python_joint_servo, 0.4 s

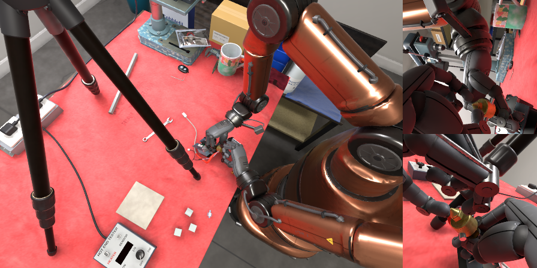R joints 106 47 0 126 -81 -69 26, 121 -476 814, 58 19 -79, 61 -74 28, 0, tips 13 43 101, 19 35 103, 4 30 98, -8 37 47. L joints -53 94 11 76 -81 -51 -11, 115 -454 861, -12 -76 -64, 75 36 -56, 6, tips 15 -26 91, 15 -53 92, 5 -37 62, -8 -34 55. Torso joints 137. Camera 358 -435 1466, -38 -15 -91, -49 87 6
right.servo_j([1.847, 0.813, 0.000, 2.199, -1.416, -1.207, 0.453])
right.gripper.move(0.000)
right.move_thumb(0.013, 0.043, 0.101)
right.move_index(0.019, 0.035, 0.103)
right.move_middle(0.004, 0.030, 0.098)
right.move_ring(-0.008, 0.037, 0.047)
left.servo_j([-0.929, 1.641, 0.187, 1.330, -1.412, -0.892, -0.190])
left.gripper.move(0.006)
left.move_thumb(0.015, -0.026, 0.091)
left.move_index(0.015, -0.053, 0.092)
left.move_middle(0.005, -0.037, 0.062)
left.move_ring(-0.008, -0.034, 0.055)
torso.move(0.137)

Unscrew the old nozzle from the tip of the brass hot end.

right.servo_j([1.848, 0.813, 0.000, 2.198, -1.417, -1.208, 0.454])
right.move_thumb(0.021, 0.071, 0.082)
right.move_index(0.013, 0.021, 0.094)
right.move_middle(0.004, 0.026, 0.095)
right.move_ring(-0.008, 0.036, 0.047)
left.gripper.move(0.000)
left.move_thumb(0.014, -0.031, 0.090)
left.move_index(0.016, -0.044, 0.091)
left.move_middle(0.005, -0.037, 0.061)
